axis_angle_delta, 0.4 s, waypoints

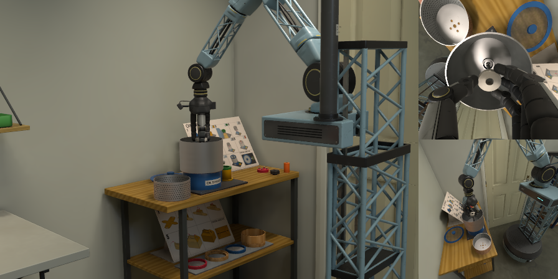R 699 -21 227, 2 -2 -100, 74 -67 3, 45, tips 0 -32 176, 30 19 177, 0 36 179, -30 19 177. Camera -914 1641 569, 68 -72 -15, -73 -68 -2

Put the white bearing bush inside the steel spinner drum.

position: 0.0 -0.1 -4.8; gripper: 3.1; thumb: 0.0 1.6 -0.5; index: 0.0 -0.7 -0.3; middle: 0.0 -1.7 -0.4; ring: 0.0 -0.4 -0.2
